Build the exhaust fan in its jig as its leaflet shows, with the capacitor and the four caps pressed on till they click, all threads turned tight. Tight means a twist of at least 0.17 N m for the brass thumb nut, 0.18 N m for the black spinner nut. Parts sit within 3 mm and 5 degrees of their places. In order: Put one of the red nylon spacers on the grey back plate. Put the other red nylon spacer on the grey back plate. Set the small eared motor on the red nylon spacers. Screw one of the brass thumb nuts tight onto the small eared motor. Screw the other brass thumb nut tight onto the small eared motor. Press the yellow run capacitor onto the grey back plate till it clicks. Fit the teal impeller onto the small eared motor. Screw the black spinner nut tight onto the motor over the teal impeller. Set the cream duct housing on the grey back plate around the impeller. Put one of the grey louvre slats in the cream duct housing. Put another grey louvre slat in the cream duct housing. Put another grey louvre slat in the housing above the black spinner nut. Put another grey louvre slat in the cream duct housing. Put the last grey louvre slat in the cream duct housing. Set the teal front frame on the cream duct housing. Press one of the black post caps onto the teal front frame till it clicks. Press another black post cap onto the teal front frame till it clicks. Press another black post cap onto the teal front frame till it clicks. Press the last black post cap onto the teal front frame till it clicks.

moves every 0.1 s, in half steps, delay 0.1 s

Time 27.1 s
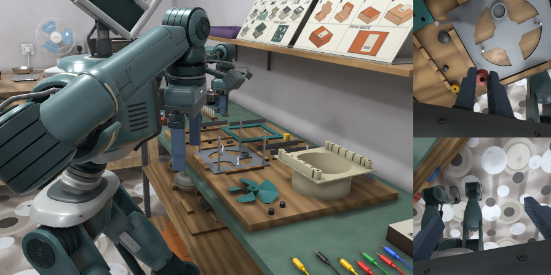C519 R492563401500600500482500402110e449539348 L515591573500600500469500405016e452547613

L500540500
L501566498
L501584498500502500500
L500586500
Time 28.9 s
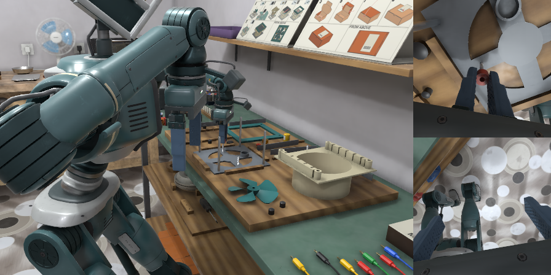C519 R492563401500600500482500402110e449539348 L515618572498600499468498405016e454546613

L500512500
L500512500
L500510500
L500512500
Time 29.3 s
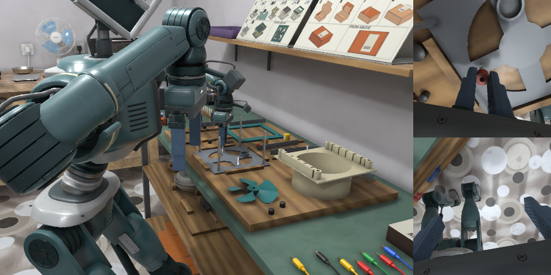C519 R492563401500600500482500402110e449539348 L515620572498600499468498405016e455546613

L500512500
L500512500
L500510500
L500512500
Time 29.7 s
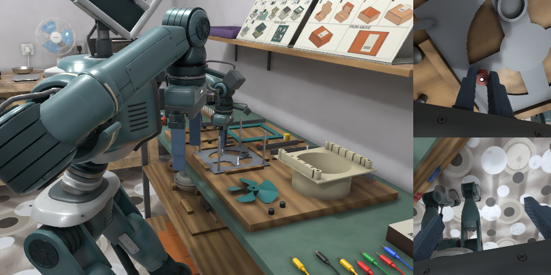C519 R492563401500600500482500402110e449539348 L515623572498600499468498405016e456546612

L500512500
L500512500
L500510500
L498512499
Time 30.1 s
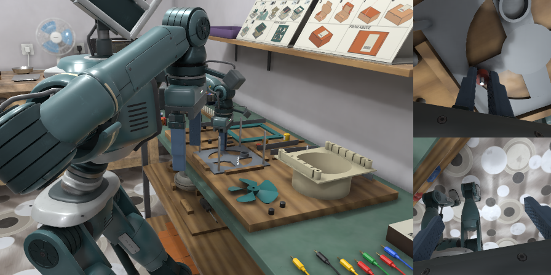C519 R492563401500600500482500402110e449539348 L515625572498600499468498405016e456546612

L498512499
L500510500
L500504500
hold
hold
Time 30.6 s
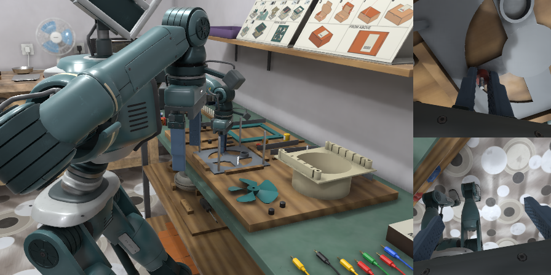C519 R492563401500600500482500402110e449539348 L515627572498600499468498405016e457547612

L500500500
hold
hold
hold
L500500500500500500512
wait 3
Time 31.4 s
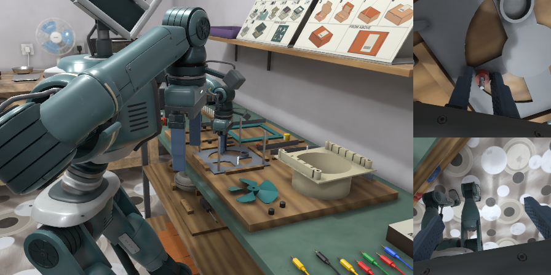C519 R492563401500600500482500402110e449539348 L515627572498600499468498405028e457547612

L500494500
L500476500
L503454500500498500500
L506440502500490500500
